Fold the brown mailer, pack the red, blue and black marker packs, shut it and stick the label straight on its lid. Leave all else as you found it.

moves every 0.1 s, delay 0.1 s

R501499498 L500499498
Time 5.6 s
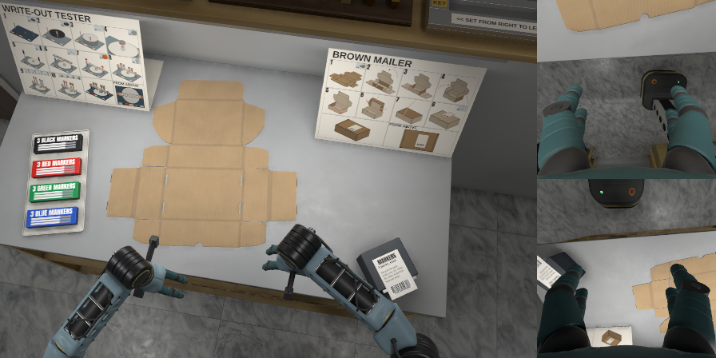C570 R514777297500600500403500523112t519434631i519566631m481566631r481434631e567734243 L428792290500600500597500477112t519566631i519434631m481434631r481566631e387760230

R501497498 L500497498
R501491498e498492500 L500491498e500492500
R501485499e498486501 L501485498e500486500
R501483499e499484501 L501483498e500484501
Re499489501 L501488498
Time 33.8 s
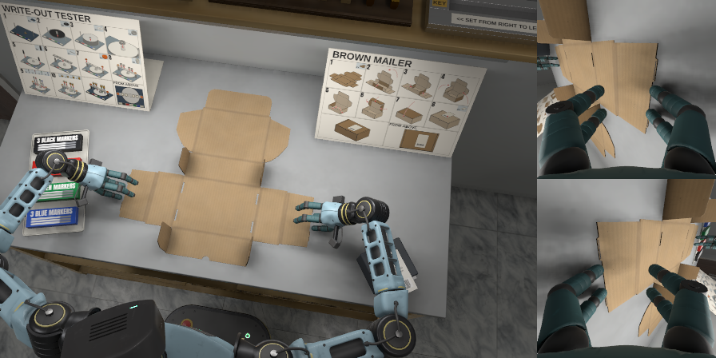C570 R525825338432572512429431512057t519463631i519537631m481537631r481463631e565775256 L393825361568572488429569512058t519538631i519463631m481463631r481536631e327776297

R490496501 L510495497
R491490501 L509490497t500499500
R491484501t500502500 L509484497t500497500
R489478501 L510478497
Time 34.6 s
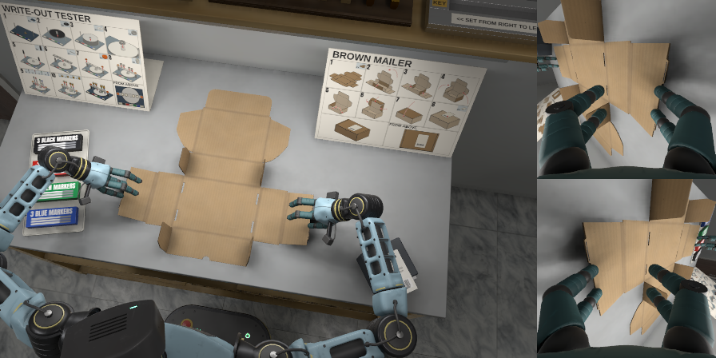C570 R520816339434574512427433512064t519456631i519537631m481537631r481456631e565772257 L398816360566574489427567512064t519544631i519463631m481463631r481543631e327773297

R476487503t500514500r500513500 L524487495t500486500r500487500
R480493503t500514500r500513500 L519494496t500486500r500487500
R489501501500499504500t500512500r500511500 L509501498499501497500r500490500
R502506499500499502500t500506501r500505501 L496506500499500499500r500497501
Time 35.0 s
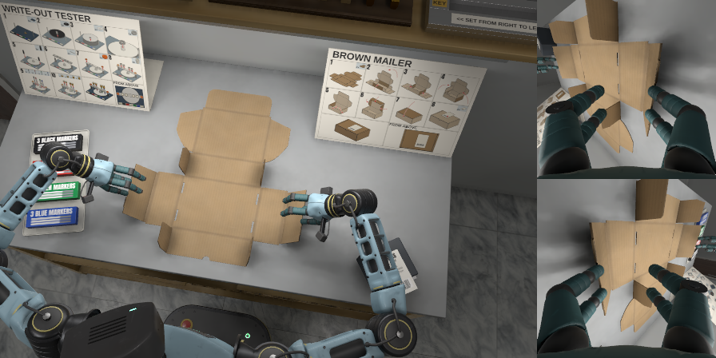C570 R515810340434574512427433512052t519469630i519537631m481537631r481469630e565772259 L403810359566574489427567513050t519530630i519463631m481463631r481530630e328773299

R516506497499500497500t500500501r500499501 L482506502500500503500t500502501r500502501
R528503495498500492500t500495502r500495502 L471503504501500508500t500505501r500506501
R527499495499500491500t500494501r500493501 L472499504501500509500t500506501r500507501
R520497495t500493500r500493500 L479496502t500507500r500507500
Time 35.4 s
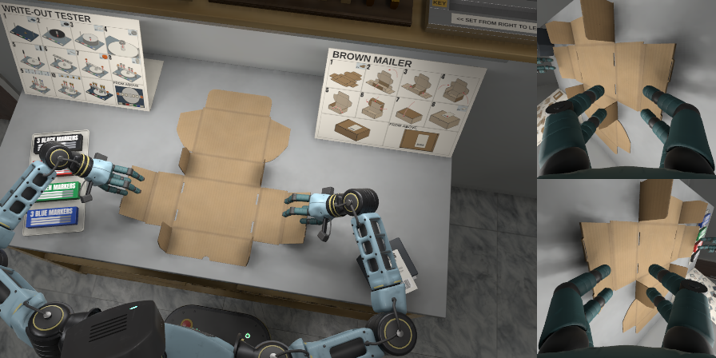C570 R520812339437577510424436513050t519470631i519537631m481537631r481470631e565771257 L398811360563577489424564513051t519531631i519463631m481463631r481530631e327772298

Rt500494500r500494500
R504499498 L496499499
Rt500498500 Lr500502500
hold
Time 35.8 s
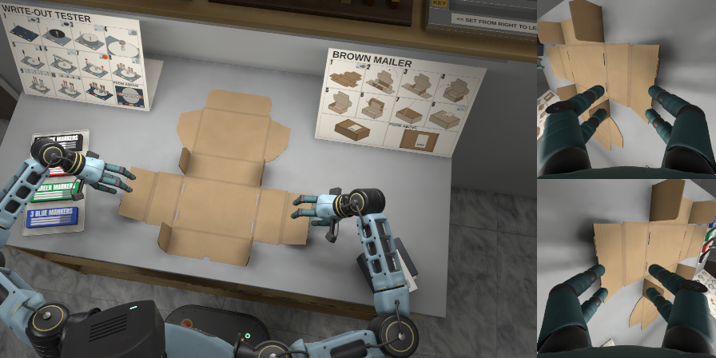C570 R524811338440580510421440513057t519464631i519537631m481537631r481464631e566770257 L394811361559580489421560513057t519536631i519463631m481463631r481536631e327771298

Rr500499500
hold
R499498503502499501500t500501500i500499500m500499500r500501500 L502497499502504501500t500507500i500493500m500493500r500507500
R495492520510492503500t500505499i500492499m500492499r500508499 L511487498508518505500t500519500i500481500m500481500r500519500
R491486538520485505500t500501500i500499500m500499500r500501500 L521476497514534509500t500526501i500475501m500475501r500525501
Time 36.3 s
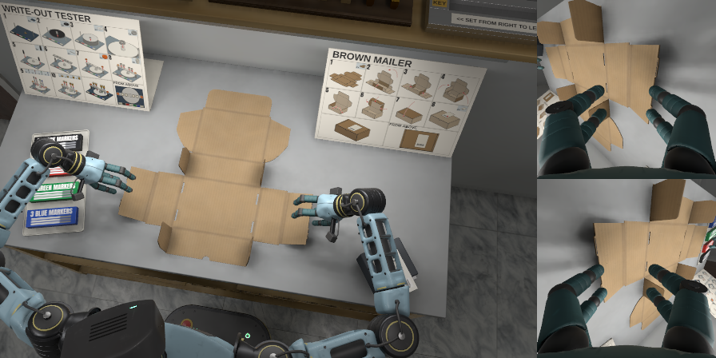C570 R524811339440579511421439512056t519464631i519536631m481536631r481464631e565771258 L394810360559580489421560515064t519540631i519460631m481460631r481540631e328771299

R487484551527479507500t500507499i500490499m500490499r500510499 L532472496518546513500i500478500m500478500r500522500
R484485556531476508500t500500501i500501500m500501500r500498500 L540474494520551515500t500512499i500485499m500485499r500514499
R481488554532475509500t500499500r500498500 L547481492520552515500r500507499
R478491551533475509500 L553489490520552515500
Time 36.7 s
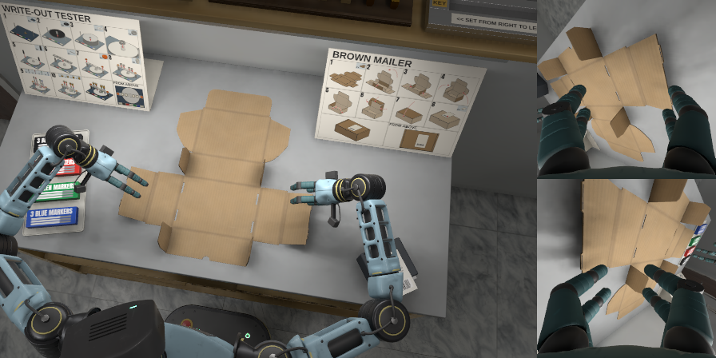C570 R520806354431571516427435478047t519468631i519531630m481531630r481469631e559775271 L403803359540590481433543560112t519564631i519436631m481436631r481564631e338770311

R476494547533476509500t500499500 L562499489519549514500t500501500e551493537
R473496544534476509500 L570510487518545513500
R471498539533477509500 L579521485517543512500
R469502535529481510500 L585530484516541511500
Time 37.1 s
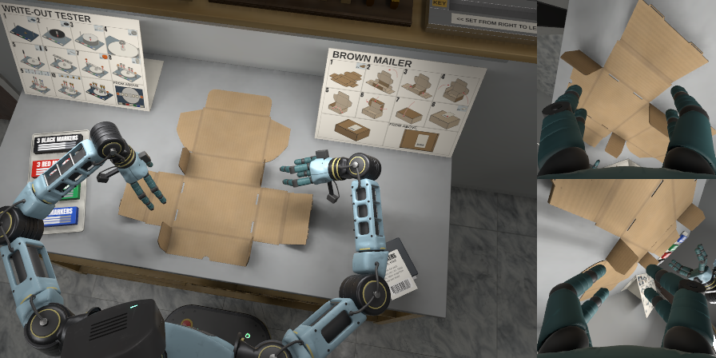C570 R513804370420557519445443439051t519466631i519533631m481533631r481466631e549778284 L422803356517598485470519593112t519566631i519434631m481434631r481566631e355769322

R466513531519494512500 L586536484515539510500
R463524528508506516500 L582543484514535509500
R461531523499515518500 L575551485510524506500
R461531517495517517500 L565556487
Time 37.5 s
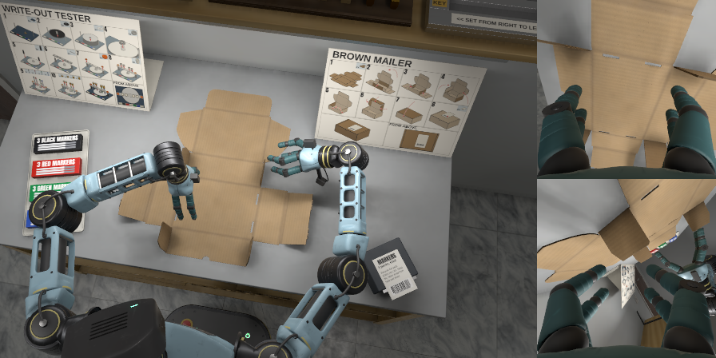C570 R502808380412542522457450425051t519466631i519533631m481533631r481466631e539783291 L448815352501600497509503600112t519566631i519434631m481434631r481566631e379771328

R463524511495513512500 L544552490
R468515505 L523543494
R477507502 L508527497
hold
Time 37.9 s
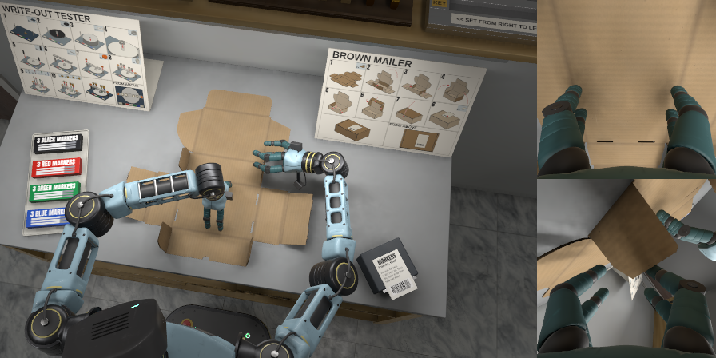C570 R492815384411531532455441433051t519466631i519533631m481533631r481466631e536790290 L462830349498600500517500599112t519566631i519434631m481434631r481566631e389776327

L499506499
hold
hold
Lm500501500
